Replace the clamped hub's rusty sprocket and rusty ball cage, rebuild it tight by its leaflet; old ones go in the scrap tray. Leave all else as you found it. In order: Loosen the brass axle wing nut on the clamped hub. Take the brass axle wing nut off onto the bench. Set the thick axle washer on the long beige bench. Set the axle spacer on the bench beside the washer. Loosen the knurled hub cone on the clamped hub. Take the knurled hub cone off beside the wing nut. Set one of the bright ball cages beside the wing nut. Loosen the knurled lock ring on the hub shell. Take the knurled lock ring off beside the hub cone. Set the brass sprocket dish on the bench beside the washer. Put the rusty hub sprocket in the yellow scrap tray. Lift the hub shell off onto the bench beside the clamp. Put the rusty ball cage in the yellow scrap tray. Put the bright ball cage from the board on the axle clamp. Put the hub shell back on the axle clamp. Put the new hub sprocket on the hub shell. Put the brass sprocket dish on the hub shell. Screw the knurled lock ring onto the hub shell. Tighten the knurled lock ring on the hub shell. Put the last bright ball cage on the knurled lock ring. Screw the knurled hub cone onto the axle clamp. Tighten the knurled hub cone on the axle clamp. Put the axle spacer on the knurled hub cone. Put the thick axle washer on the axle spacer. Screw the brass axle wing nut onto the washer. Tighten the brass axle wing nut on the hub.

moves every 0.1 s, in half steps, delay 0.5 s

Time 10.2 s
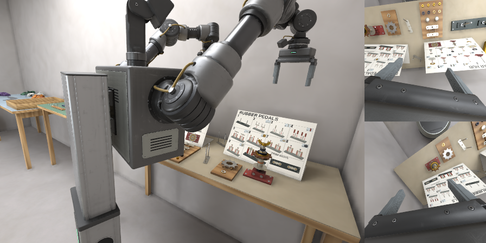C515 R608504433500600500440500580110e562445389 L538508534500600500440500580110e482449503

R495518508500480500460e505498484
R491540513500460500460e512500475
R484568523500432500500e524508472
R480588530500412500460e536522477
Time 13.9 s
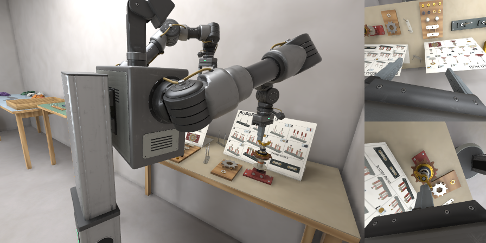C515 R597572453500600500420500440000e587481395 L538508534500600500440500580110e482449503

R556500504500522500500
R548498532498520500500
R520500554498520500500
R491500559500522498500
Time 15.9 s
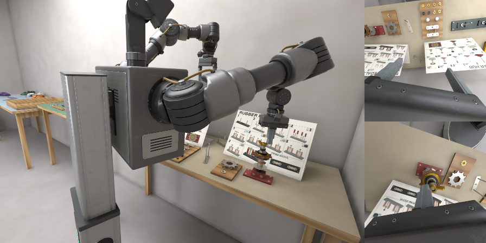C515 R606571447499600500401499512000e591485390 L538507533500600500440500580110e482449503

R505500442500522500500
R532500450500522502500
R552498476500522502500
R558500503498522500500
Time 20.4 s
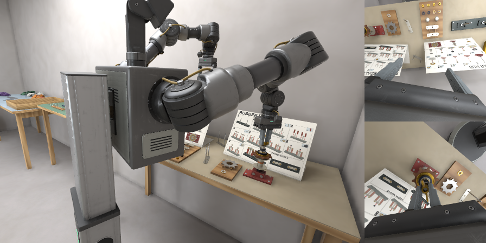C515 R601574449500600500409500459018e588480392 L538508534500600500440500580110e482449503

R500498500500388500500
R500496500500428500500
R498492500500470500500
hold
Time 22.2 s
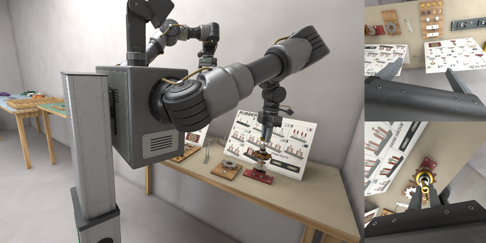C515 R602569447500600500518500402018e588477391 L538508534500600500440500580110e482449503

R561574415500554500500
R561572417500552498500
R559574418500552498500e520568445
R550578432500544500500e515570457
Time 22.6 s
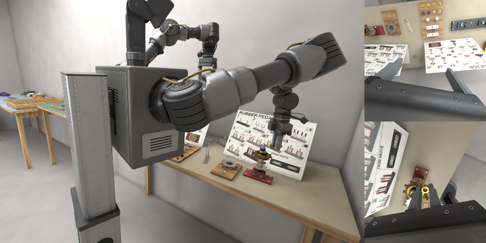C515 R612578433500600500487500401018e595486378 L538508534500600500440500580110e482449503

R541582445500536500500
R527582464500524500500
R516578477500514498500
R507568489498506498500
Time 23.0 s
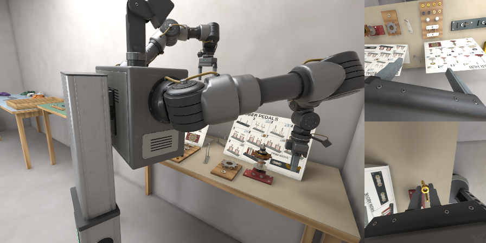C515 R625593417500600500451500413018e600498366 L538508534500600500440500580110e482449503

R502554496
R500530502500500500500
hold
hold
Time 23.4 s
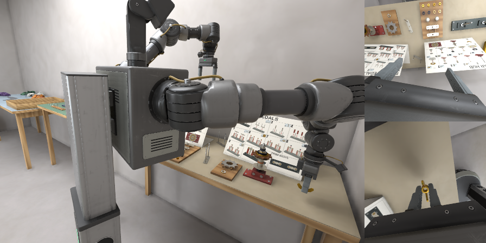C515 R631608408499600500436500423018e602508362 L538508533500600500440500580110e482449503

hold
R500500500500500500511
hold
hold
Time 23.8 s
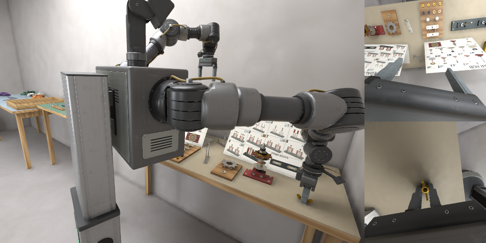C515 R632617408500600500435500424018e602516364 L538508534500600500440500580110e482449503

hold
hold
hold
R498484500
R498460502
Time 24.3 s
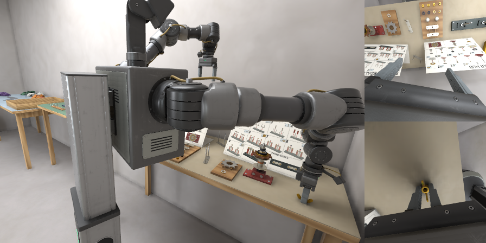C515 R632617408500600500435500424029e602516364 L538508534500600500440500580110e482449503

R493434509500502500509
R482418523500504500500
R469410542500508500500e495442510
R453408564500512500500e492440529
R441412580500514500500
R435414587500514502500
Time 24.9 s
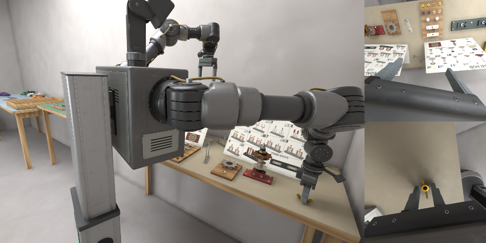C515 R632614408500600500435500424029e602514363 L538508534500600500440500580110e482449503

R433414591500516502500e479436567
R433414591500516500500e472432574
R435416587500514500500e464426573
R439422581500514500500e462438569
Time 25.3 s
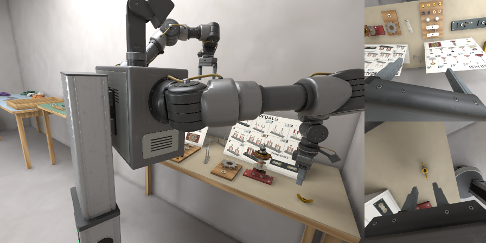C515 R626597415500600500431500428038e601503365 L538508533500600500440500580110e482449503

R451448566500512502500e469460558
R464488549500510502500
R480524528
R493544511
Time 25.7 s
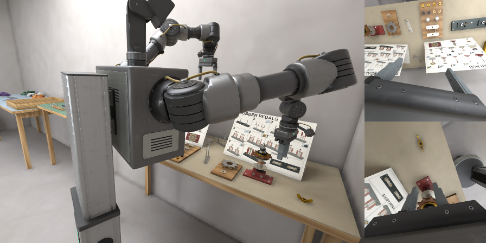C515 R611577436501600500423501437038e595488381 L538508534500600500440500580110e482449503

R498542502500500500477
R500524498
hold
hold
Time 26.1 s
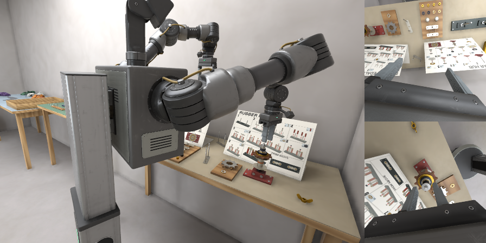C515 R601569448500600500418500443038e591484390 L538508534500600500440500580110e482449504

hold
hold
hold
R500500500
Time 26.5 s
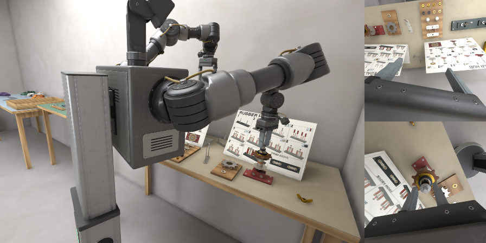C515 R601576449500600500418500443034e592487391 L538508534500600500440500580110e482449504

hold
hold
R500480500
R498460498500502500500
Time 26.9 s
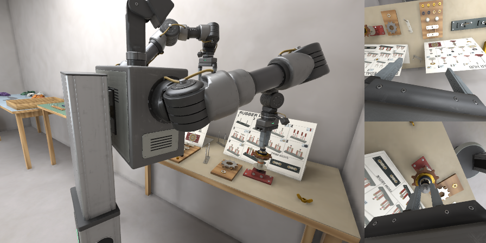C515 R601576449500600500418500443024e592487391 L538508534500600500440500580110e482449504

R495454486500514500500e493464481
R488470469500528500500e499466468
R482504444500552500500e514492445
R476536426500572500500e528522428
R473564412500584500500e534544420
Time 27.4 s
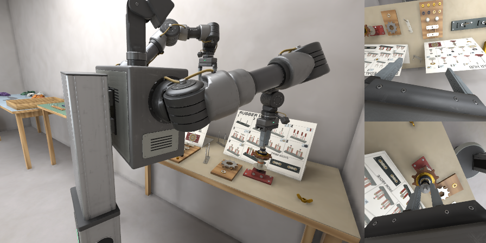C515 R601572449500600500418500443024e591485390 L538508534500600500440500580110e482448504

R471580411500584502500
R476592428500570502500
R482596450500550500500
R490598473500528500500
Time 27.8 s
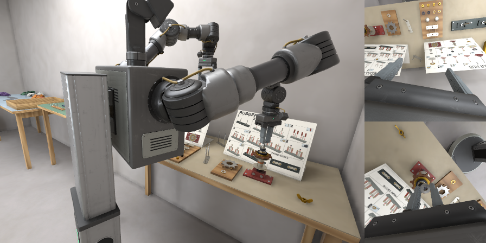C515 R598572439501600500404501473024e593483381 L538508534500600500440500580110e482449503

R495600490500512500500
R498598498500504500500
R500594500
R500580500
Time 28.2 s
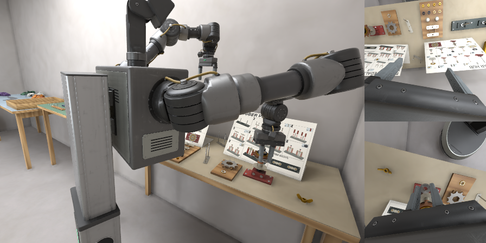C515 R593587425500600500402500518024e598492370 L538508533500600500440500580110e482449503

R500560500
R500534500
hold
R498500500
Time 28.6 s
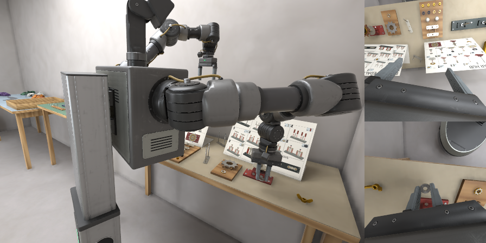C515 R592607423500600500404500527024e601507370 L538508534500600500440500580110e482449503

hold
hold
R500500500500500500512
hold
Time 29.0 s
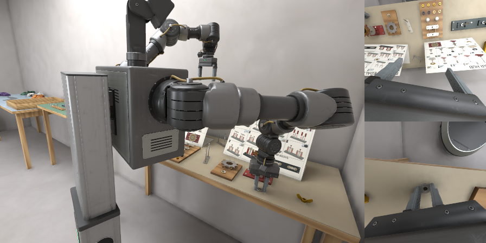C515 R593618423500600500404500527024e601516372 L538508534500600500440500580110e482449503

hold
R500500500
R500486500
R500462500
R500434500
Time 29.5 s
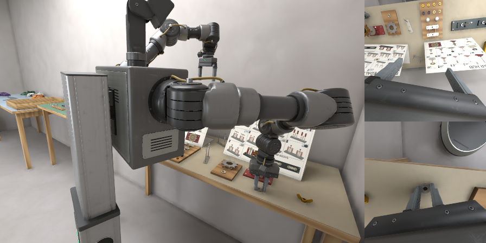C515 R592618423500600500404500527028e601516372 L538508534500600500440500580110e482449503

R500416500e499440486
R500406504500496500493e494430494
R503400512500490500500
R510400529500480500500
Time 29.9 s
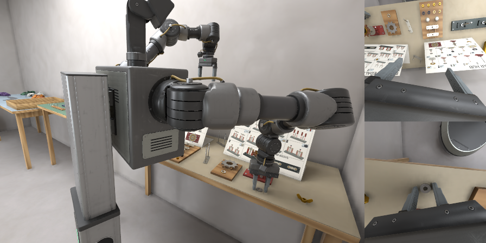C515 R592616423500600500404500527036e601514371 L538508534500600500440500580110e482449503

R516398549498464500500
R523402568498450500500e471420558
R527406584500438500500e462416573
R527416586500436500500e458428579
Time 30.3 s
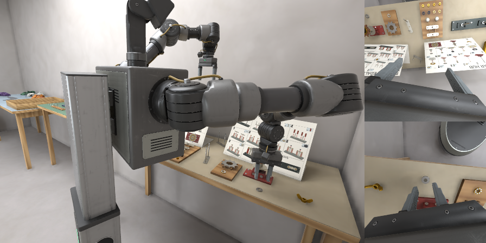C515 R593599423500600500403500525036e600501369 L538508533500600500440500580110e482449503

R524432576500444500500e462452573
R518468556500458500500
R513516533500474500500
R507552513500488500500
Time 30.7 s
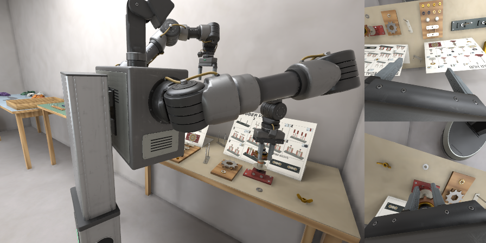C515 R596579434500600500400500498029e595486378 L538508533500600500440500580110e482449503

R504558502
R500544500500500498479
R498522500
hold
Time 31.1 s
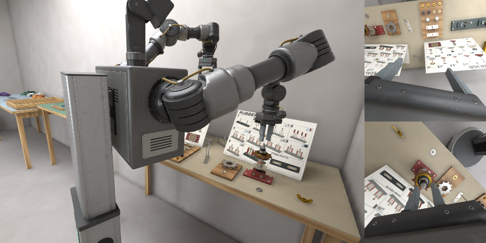C515 R600568448500600500407500463029e590481390 L538508534500600500440500580110e482449503

hold
hold
hold
hold
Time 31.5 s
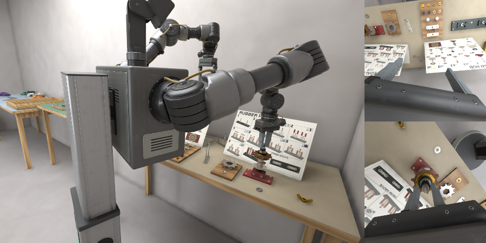C515 R601578449500600500408500461025e591487392 L538508534500600500440500580110e482449503

hold
hold
R500486500
R500472498
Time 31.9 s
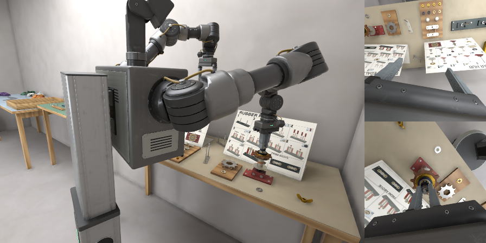C515 R601578449500600500408500461016e591487392 L538508534500600500440500580110e482449503

R500460500
R496458498500502502500
R487462491500512500500
R474470478500524500500
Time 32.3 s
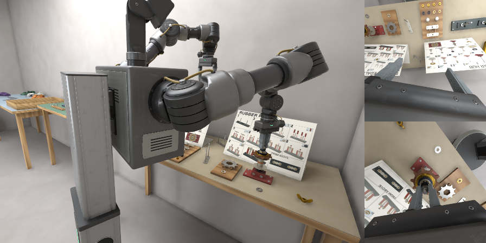C515 R601578449500600500408500461016e591487392 L538508534500600500440500580110e482449503

R453502460500544500500e513496457
R434534445500562502500e518508451
R421562433500574502500e524528452
R417574433500576502500e525544462
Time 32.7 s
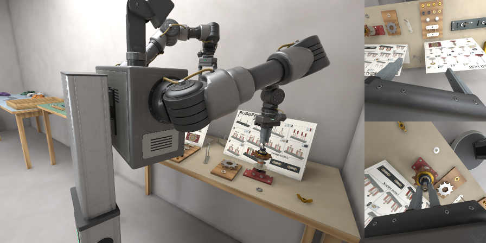C515 R600570448500600500407500464016e590482390 L538508534500600500440500580110e482449503

R430588444500566500500
R449596460500550500500
R470602478500528502500
R487602489500512502500
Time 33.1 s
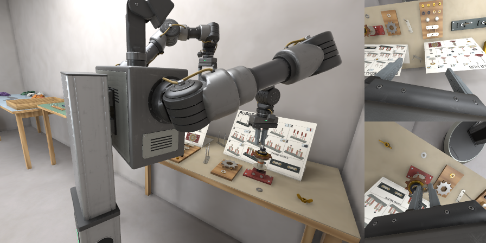C515 R590573440500600500400500495016e592482384 L538508534500600500440500580110e482449503

R496602498500504500500
R500596500
R500582500
R500564500
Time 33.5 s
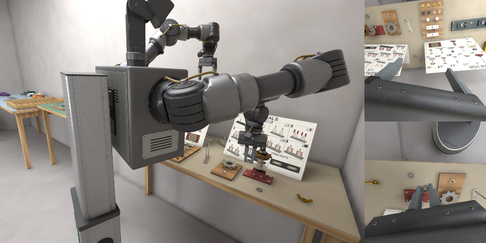C515 R577593429500600500407500536016e598497379 L538508534500600500440500580110e482449503

R500538498
hold
R500500500
hold
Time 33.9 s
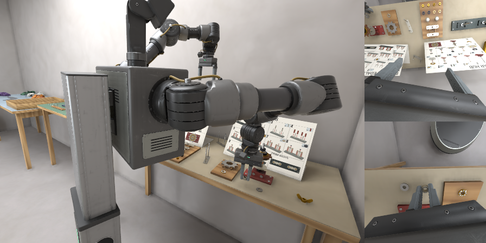C515 R577613429500600499407500538016e599512382 L538508534500600500440500580110e482449503

hold
R500500500500500500511
hold
hold
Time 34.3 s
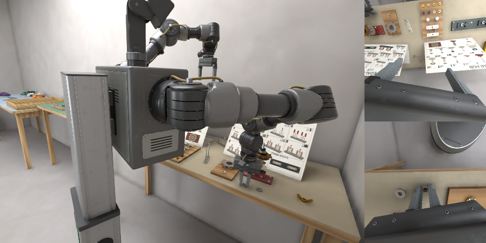C515 R577617429500600500407500538016e599516382 L538508534500600500440500580110e482449503

hold
R500486500
R502462502
R506436506500504500509
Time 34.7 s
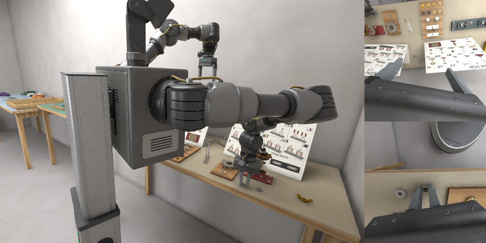C515 R577618429500600500407500538027e599516382 L538508534500600500440500580110e482449503

R511418511500508500500
R526404522500514500500e494428496
R543398534500522500500
R554394546500530500500
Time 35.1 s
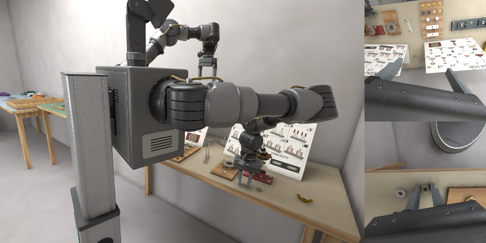C515 R577616429500600500407500538027e599515382 L538508534500600500440500580110e482449503

R560394551500534500500
R562396553500536500500e474426528
R562400549500534500500e467422533
R555418545500530500500
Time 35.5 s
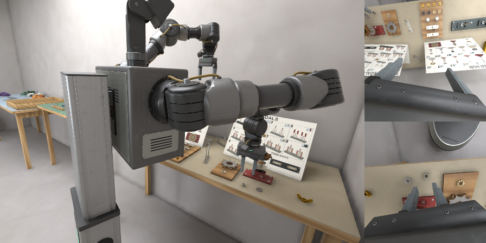C515 R581599432500600500410500544036e599504381 L538508533500600500440500580110e482449503

R543452534500524500500
R530498522500516500500
R515540511
R504562502
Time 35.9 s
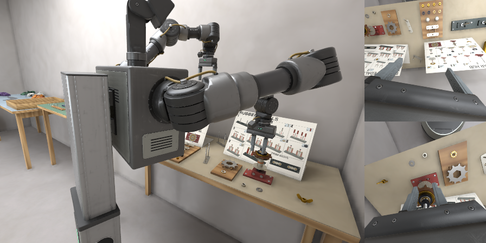C515 R593578442500600500424500564036e595490383 L538508534500600500440500580110e482449503

R500562498500500498500
R500544498500500498477
R498522500
hold
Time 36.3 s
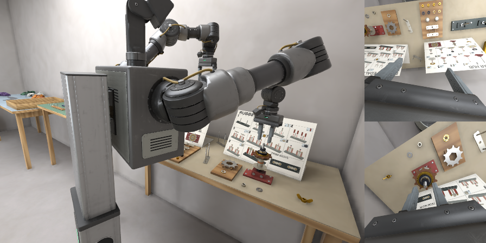C515 R601571449499600500434499575036e591484389 L538508534500600500440500580110e482449503

hold
hold
hold
R500500500500456500500e494484506
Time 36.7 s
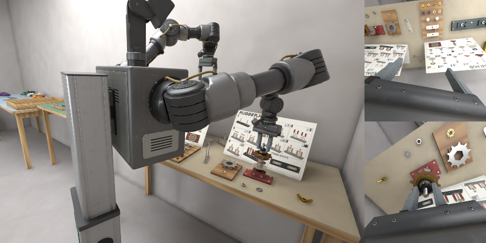C515 R601581448500600500434500575026e593491391 L538508534500600500440500580110e482449503

R500500500500412500500
R500500500500388500500
R500500500500388500500
R500500500500388500500
R500500500500388500500
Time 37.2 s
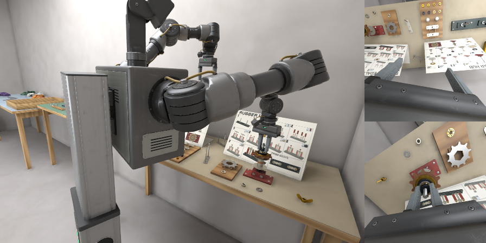C515 R601581449500600500428500569023e592491391 L538508534500600500440500580110e482449503

R500500500500388500500e496492504
R500500500500388500500e500502500
R500500500500388500500
R500500500500388500500e500500500
